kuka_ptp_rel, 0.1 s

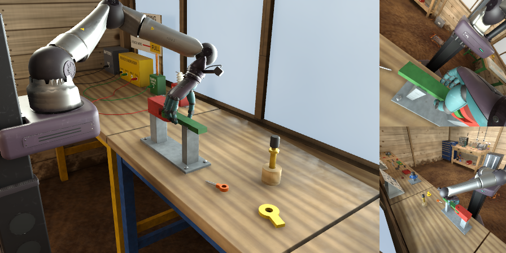R joints -34 70 -65 86 44 97 142, 456 -50 960, 0 0 -100, -100 4 0, 46, tips 15 16 124, 21 77 126, 4 77 126, -12 78 122, -27 79 109. Torso joints 765. Base. Camera -211 -933 1381, 58 72 -38, 78 -62 0

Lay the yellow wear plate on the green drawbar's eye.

PTP_REL {A1 -0.31, A2 -1.45, A3 -0.90, A4 -0.07, A5 -1.18, A6 1.24, A7 -0.04}
GRIP(45.6)
